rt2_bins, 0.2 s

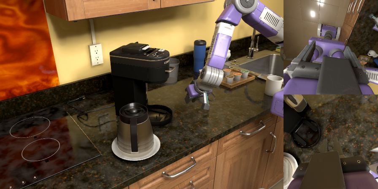R 380 -432 118, -15 -64 -76, -97 24 -1, 20. L 297 -5 481, 0 0 -100, 0 -100 0, 94. Camera 1112 326 664, -48 -76 -44, -84 55 -4

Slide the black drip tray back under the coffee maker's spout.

1 128 128 128 128 128 128 201 128 128 128 128 128 128 0
